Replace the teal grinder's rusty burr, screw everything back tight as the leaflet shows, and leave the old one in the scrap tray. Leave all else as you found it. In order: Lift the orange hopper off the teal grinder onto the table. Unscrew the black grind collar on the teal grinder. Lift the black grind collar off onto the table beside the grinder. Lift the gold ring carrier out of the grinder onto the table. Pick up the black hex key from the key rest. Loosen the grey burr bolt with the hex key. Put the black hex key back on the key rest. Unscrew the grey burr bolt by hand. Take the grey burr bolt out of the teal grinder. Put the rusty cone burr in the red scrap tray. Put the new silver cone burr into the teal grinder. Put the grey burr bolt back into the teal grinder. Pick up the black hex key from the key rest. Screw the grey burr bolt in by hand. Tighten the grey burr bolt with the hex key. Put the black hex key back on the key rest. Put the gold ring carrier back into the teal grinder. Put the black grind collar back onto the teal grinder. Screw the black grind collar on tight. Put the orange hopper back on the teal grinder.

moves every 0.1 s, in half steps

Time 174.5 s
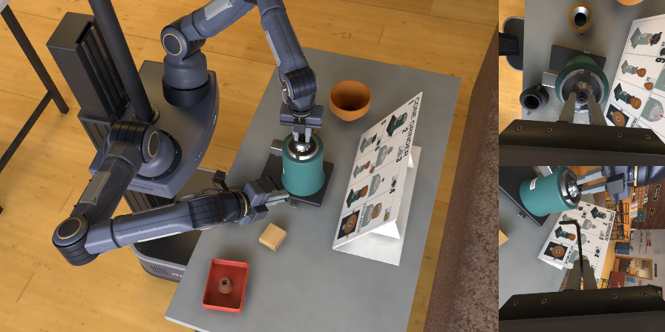C557 R495801421576550542544413524004e374784388 L508821476500600500598500480021e485746550

hold
L499498504500500500480
hold
hold
hold
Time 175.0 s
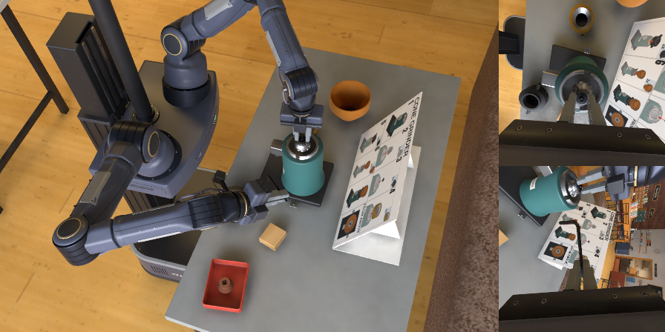C557 R495801421576550542544413524004e374784388 L508820477500600500598500481012e485746550

hold
hold
L499500502500508500500
L499500502500546500500
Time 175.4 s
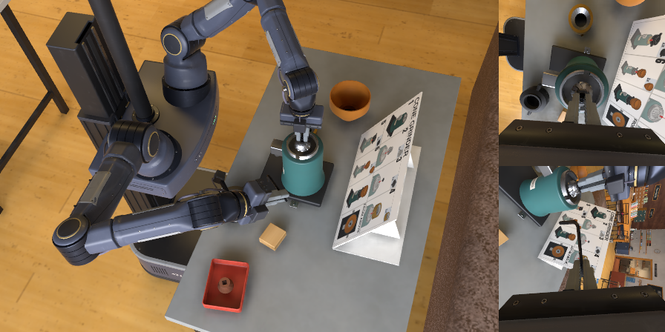C557 R495801421576550542544413524004e374784388 L508820477500600500597500476009e485746550

L499500502500586500500
L499500502500606500500
L499500502500614500500
L499500502499614502500e524528509
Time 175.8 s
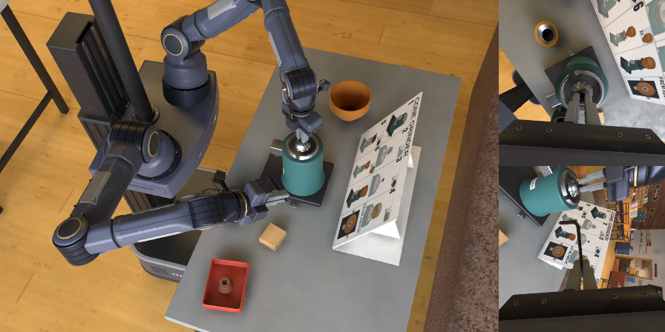C557 R495801421576550542544413524004e374784388 L508820477500600500554500416009e488750551

L497500503500612503500
L497500503502612501500
L497500503500614500500
L497500503500612500500
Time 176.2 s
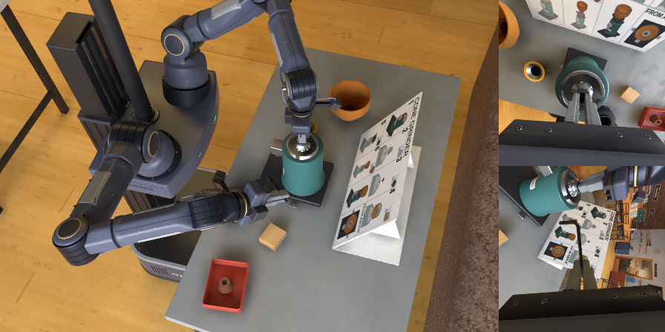C557 R495801421576550542544413524004e374784388 L508821476500600501487501401009e492754553

L497500503502614501500
L497500503502614501500
L498500506502614501500e516528506
L498500506500612500500
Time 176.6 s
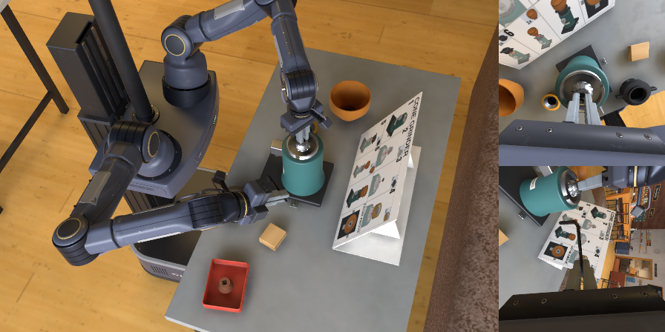C557 R495801421576550542544413524004e374784388 L508821476501600501414501449009e495759553

L498500506502614501500
L499500504502612501500
L499500504502606501500
L500500503500568500500
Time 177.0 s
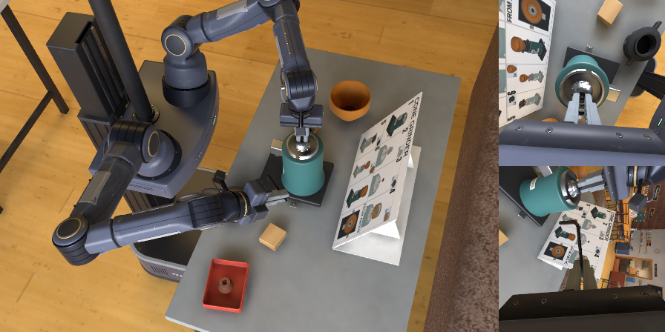C557 R495801421576550542544413525004e374783388 L508821477501600501402501521009e497763554

L500500503500528500517
hold
hold
hold
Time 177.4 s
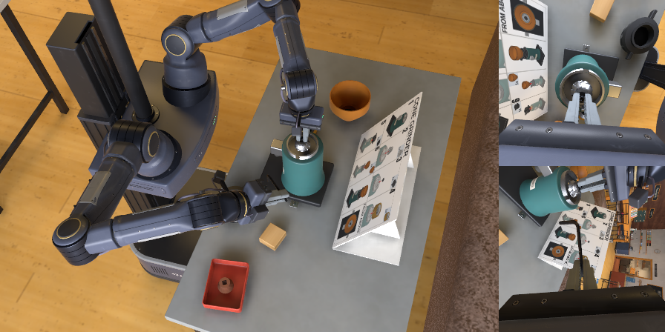C557 R495801421576550542544413524004e374784388 L508821477501600501404501527015e497764554

hold
hold
L497496503
L497492503
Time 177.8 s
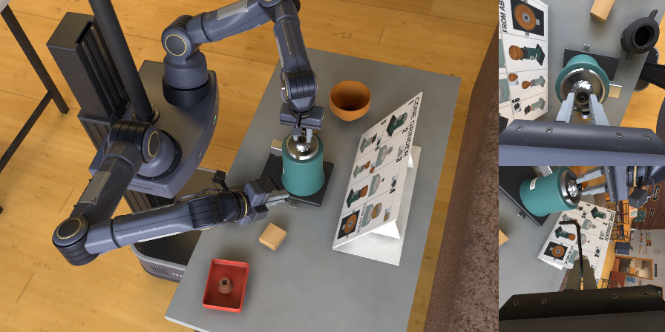C557 R495801421576550542544413524004e374784388 L508821477501600501404501527026e497764554

L497486503
L499476502
L499470502
L497478503
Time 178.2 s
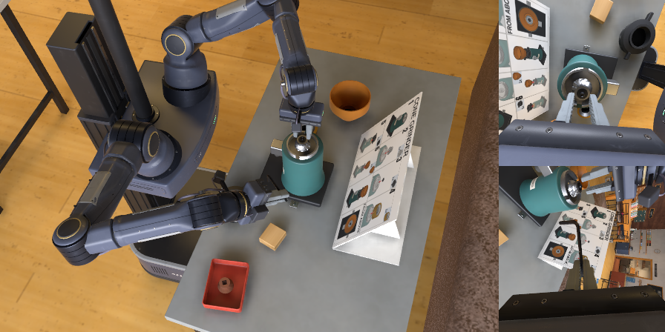C557 R495801421576550542544413524004e374784388 L508816477501600501404501527026e496762554

hold
hold
hold
R509494502500502500500 L500478503
R523488501500506500500 L499456504497498500514
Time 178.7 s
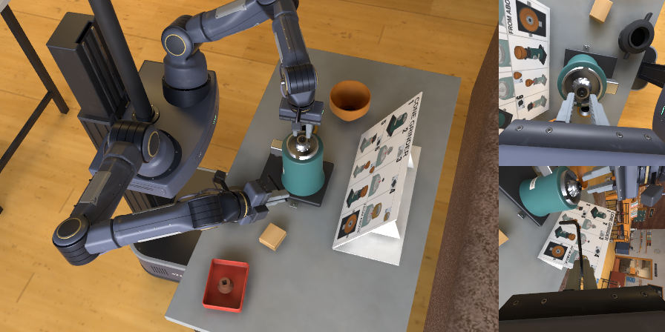C557 R496801421576550542544413524004e374783388 L508814477501600501404501527026e496761554

R544480500500514500500 L502436517490492499500e492480525
R562472500498520499500 L506428531483484499500
R580466504498526499500 L511428546476478498500
R588464511500530500500 L510434553471474497500
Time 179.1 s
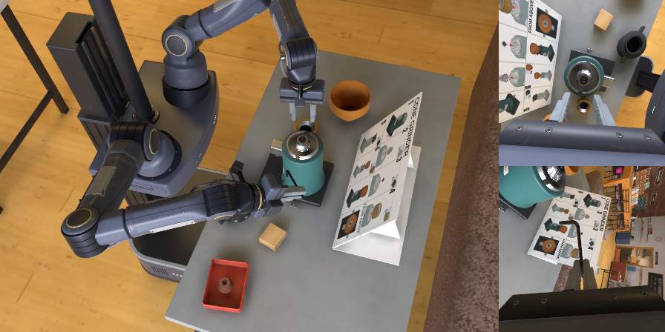C557 R508796420580550532546413519004e384772389 L510801482502599490402504517040e494756563

R582468527500532500500e573376553 L513444563469472497500
R567474545500532500500 L512458567470474498500
R542484556498528499500 L513476566476478498500
R524490559498524499500e544384600 L511490559478480498500
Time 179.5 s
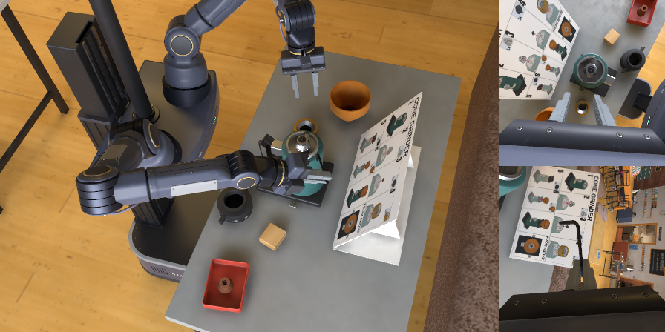C557 R523792428585550515550414508004e397746403 L513792494508595471400507498040e488751586

R514496556498520499500e537410596 L510496553480482499500
R508500556500518500500e534426594 L510496550483484499500
R499502551500518500500 L509498549483486499500
R493504546502518501500 L508498546483486499500
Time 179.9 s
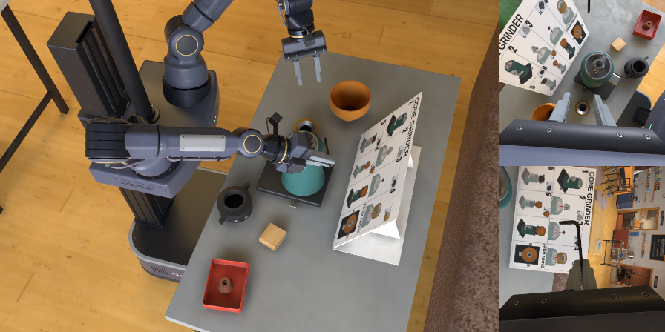C557 R525792439586550503550413503004e404731421 L515792505512591460401507485040e481752600

R488510545502518501500 L510500547483484499500e470514561
R476520550502524501500 L512508554480480499500e461522572
R458528556501528498500 L515518567474476497500e449530585
R437538557500532497500 L515530572471474497500e443538588
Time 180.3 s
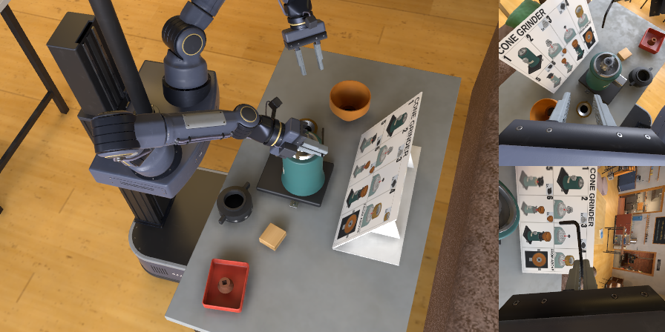C557 R522795447586551492551414495004e408730423 L518793514518585451404505473040e472756616

R425546549501532498500 L513536563473478498500
R427552538500528500500 L511534543480484499500
R437554528500522500500 L507522526487488500500
R462546515500514500500 L502510510
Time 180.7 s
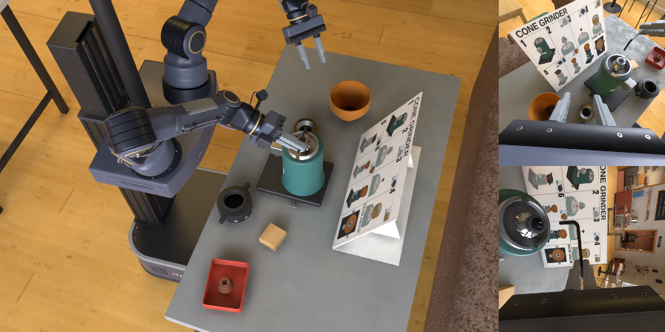C557 R508804457583549474547413486004e417732424 L521799526528575440409501459040e464763628

R483534504
R496520499 L497500500
hold
hold
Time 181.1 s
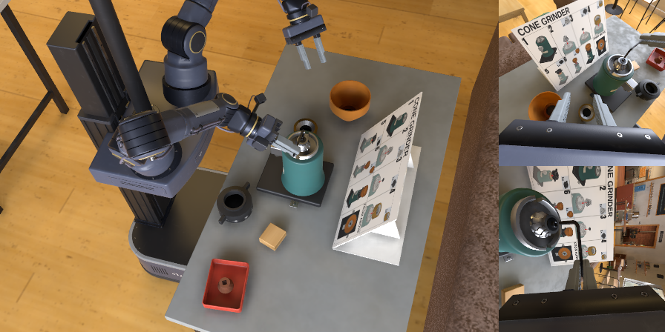C557 R505810459582550471547413483004e422734424 L521800526528575440410500457040e464763628

hold
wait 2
R497498497 L497498497
L495498496
R497500497
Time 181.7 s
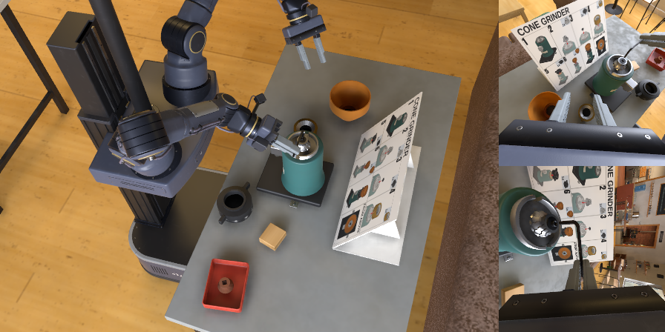C557 R505810458582550471547413483004e421734424 L521800526528575440410500457040e464763628

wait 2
L498498499
hold
R495502503498500499500
R495504503
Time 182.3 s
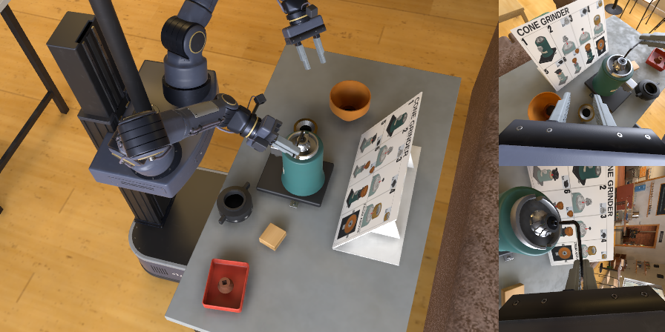C557 R504811458582549471547413484004e422734424 L521800526528575440410500457040e464763628

R496506502
R496506499
R496506499
R497506500
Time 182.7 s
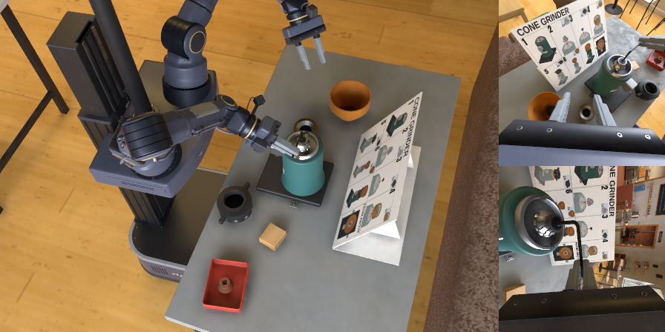C557 R504812459582549471547413484004e423735423 L521800526528575440410500457040e464763628

R498506499
hold
hold
R497500500
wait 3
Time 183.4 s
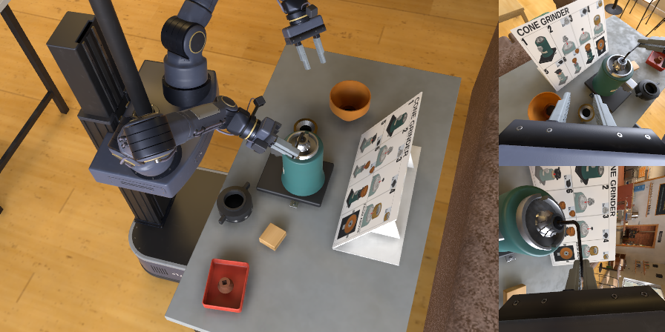C557 R504813459582549471546413484004e424736423 L521800526528575440410500457040e464763628

R492500501500510500500
R485500503500522500500
R481498505499528502500
R479498506499530502500
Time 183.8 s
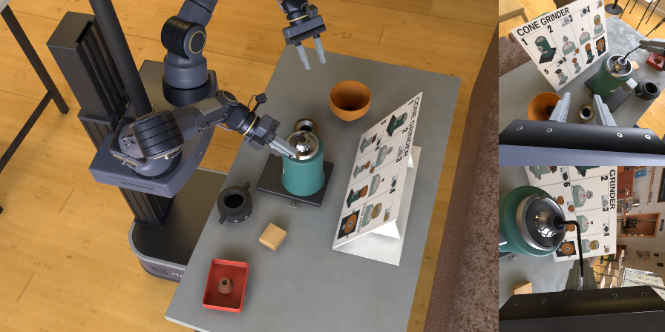C557 R502813459578549461544413478004e430737426 L521800526528575440410500457040e464763628

R481500507499530502500
R481500507500528500500
R481500510500528500500e547516528
R481500510500528500500
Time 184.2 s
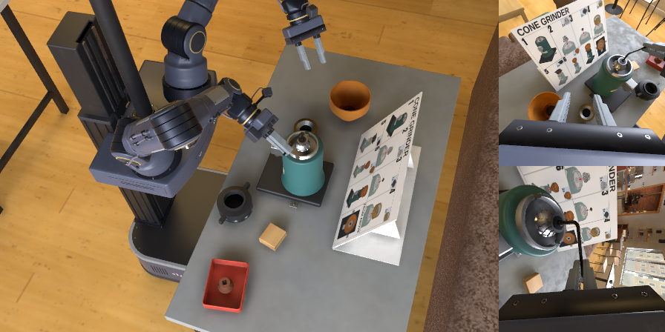C557 R499813461569549447540413472004e439739433 L521800526528575440410500457040e464763628

R480500512500528500500
R481500513500528500500
R481500513502528501500e528504542
R483500514502526501500e520496545
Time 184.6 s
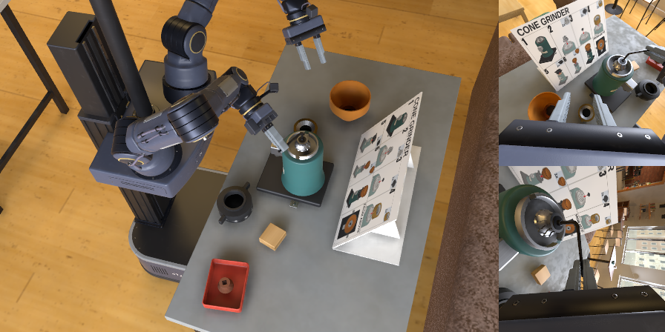C557 R496813463556548433532413464004e446741440 L521800526528575440410500457040e464763628

R487500510501518498500e510496532
hold
hold
hold
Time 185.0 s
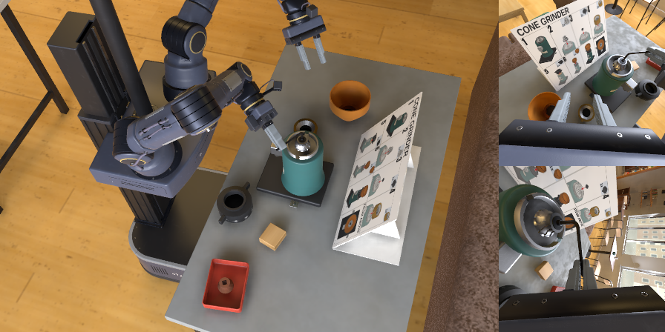C557 R495813464551548428529412462004e447740444 L521800526528575440410500457040e464763628

R498498499502492501500 L496508499500496500540
R503498497502484501500 L491522498500492500540
R505498494503478500500 L484546497502484501540
R506498492501478498500 L483568496503476503540
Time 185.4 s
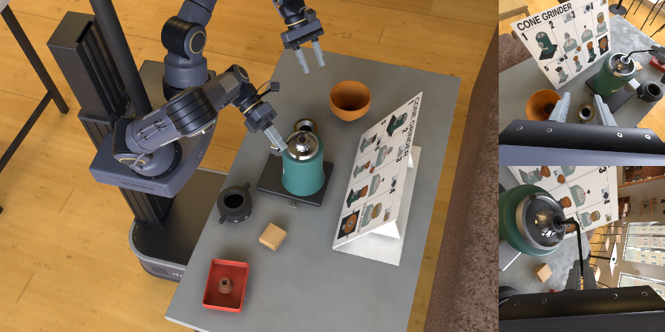C557 R495813463555549432532413463004e444739441 L520804526530575441411500454041e462761628

R505494494500486500500 L480588493505468504540
R501486498 L477600494505464504538
R498470499 L473602495505462504500e515432429
R497456497 L471596497505464504500e542472441
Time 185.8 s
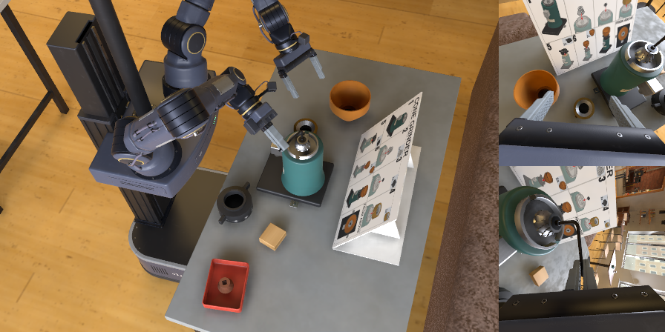C557 R496810462560549437535413466004e440737439 L516825525542578453426499432101e462748618

R495454488505500504500 L471598497505464504500e576528462
R492462472509500511500 L473604495505464504500e603578474
R487480450514498517500 L477594494505466504500e603598474
R481498432520496522500 L477586494503468503500
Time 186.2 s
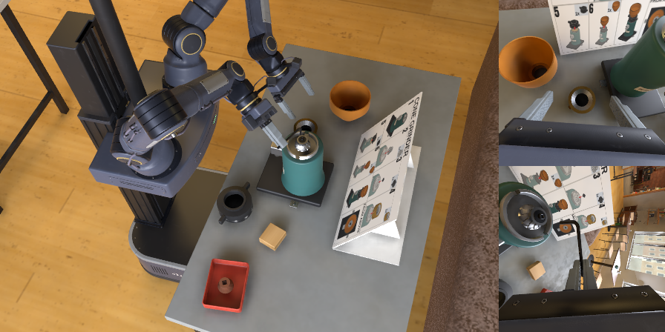C557 R495803457557556440541417461004e427731434 L511846524549581467445499417101e480760611

R476510423524496528500 L483562496502474501500
R474510421525498529500 L487538497502484501500
R475512424525498529500 L493520499503492500500
R477514428525496529500
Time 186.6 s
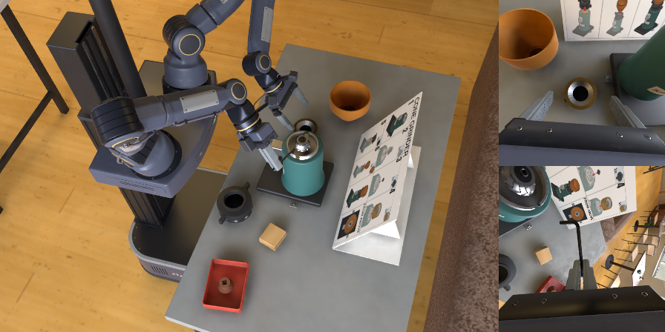C557 R490806441545576453556435449004e407727428 L508856523552582475456500410101e490771606

R477522431525496529500
R479526438524496528500
R480536446525496529500e497518469
R479544454525496529500e512528458
